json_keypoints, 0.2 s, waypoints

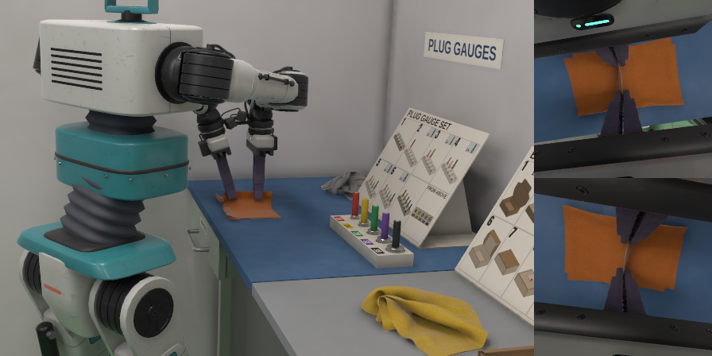R 530 48 854, 0 0 -100, 58 81 0, 3. L 471 91 858, 24 -17 -95, -58 -81 0, 4. Base. Camera -900 -1216 1350, 74 64 -23, 66 -75 3
{"right": {"points": [529.8, 47.9, 974.4, 522.9, 38.8, 854.4, 536.2, 57.3, 854.4]}, "left": {"points": [441.6, 111.4, 972.3, 464.0, 81.1, 857.7, 477.7, 100.2, 857.8]}, "base": [0.0, 0.0, 0.000]}

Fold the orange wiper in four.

{"right": {"points": [529.9, 48.0, 985.4, 523.7, 40.0, 865.4, 535.4, 56.2, 865.4]}, "left": {"points": [441.1, 111.7, 983.4, 462.7, 81.0, 868.8, 477.4, 101.5, 868.8]}, "base": [-0.1, 0.0, 0.000]}
